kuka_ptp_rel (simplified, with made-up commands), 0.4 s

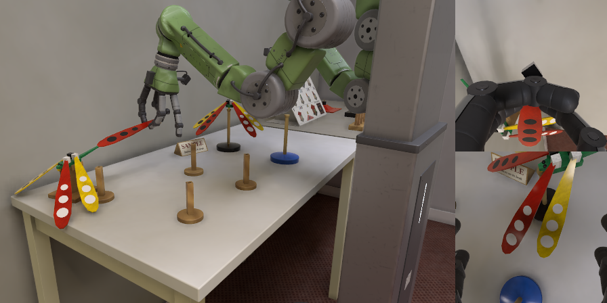R joints 20 -25 20 136 163 129 -163, 405 -189 1019, 53 32 -79, 38 -92 -11, 126, tips 18 -74 147, 18 74 147, -18 74 147, -18 -74 147. L joints 5 -26 49 101 120 140 117, 439 250 979, 25 12 -96, -97 3 -25, 47, tips 18 85 142, 18 21 103, -18 -15 147, -18 16 147. Torso joints 784. Base. Camera -295 793 1162, 63 -72 -29, -75 -66 1

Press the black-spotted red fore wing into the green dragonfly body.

L: PTP_REL {A1 12.67, A2 15.63, A3 -0.75, A4 -18.82, A5 3.11, A6 -1.73, A7 -17.21}
